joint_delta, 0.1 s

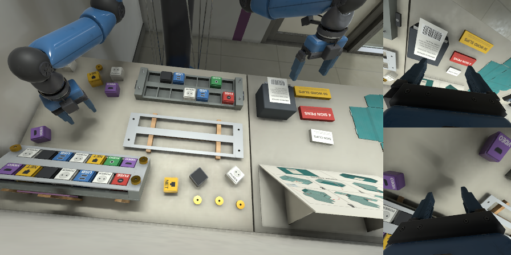R joints 27 10 98 1 -109 -54, 451 -399 79, 0 1 -100, -46 89 1, 66. L joints 20 5 121 0 -112 -20, 458 355 171, 23 8 -97, -1 100 8, 94. Torso joints 723. Base. Camera 796 -127 644, -39 12 -91, 18 98 6

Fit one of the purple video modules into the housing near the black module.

R567567408495527516500 L499500500499500500500
